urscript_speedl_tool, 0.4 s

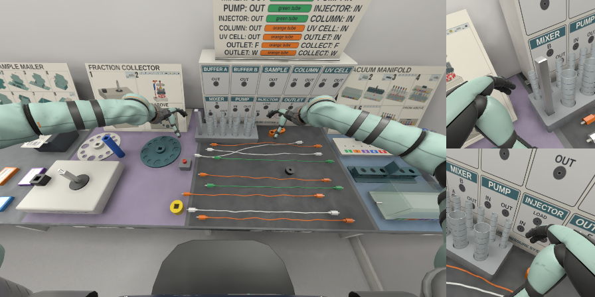R 196 425 452, -47 88 0, 1 1 100, 81, tips 12 -25 95, 18 101 97, 3 102 98. L -165 422 456, 47 88 -1, -3 0 -100, 81, tips 13 24 95, 17 -101 97, 3 -102 98. Base. Head 0 46. Camera 1390, 0 78 62, 100 0 0

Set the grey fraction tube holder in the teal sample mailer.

speedl(in_tool([-0.006, 0.115, 0.117, -0.01, 0.01, 0.01]), a=5) # right
rq_move(0) # right
set_thumb([0.000, 0.014, 0.008]) # right
set_index([0.000, -0.008, 0.004]) # right
set_middle([0.000, -0.007, 0.003]) # right
speedl(in_tool([-0.005, -0.122, 0.119, 0.00, 0.00, 0.00]), a=5) # left
rq_move(0) # left
set_thumb([0.000, -0.001, -0.001]) # left
set_index([0.000, -0.002, -0.001]) # left
set_middle([0.000, -0.001, -0.001]) # left
set_base([0.000, 0.000, 0.000])
set_head([0.00, 0.00])
